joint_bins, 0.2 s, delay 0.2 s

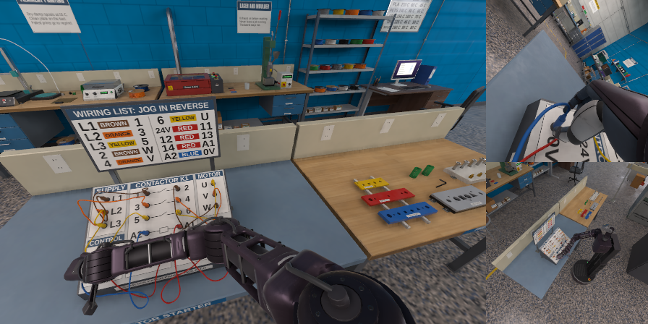R joints 55 11 -74 80 22 -50 26, 581 95 105, 32 -4 -95, 69 70 20, 15, tips 13 20 105, 13 58 106, 5 37 63, -8 34 55, -18 33 50. Torso joints 781. Base. Head -43 35. Camera 116 -61 669, 60 -56 -58, -69 -73 0

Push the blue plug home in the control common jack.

127 130 128 128 127 130 128 47 128 128 128 128 128 128 128 128 128 128 128 128 128 128 128 128 128 128 128 128 128
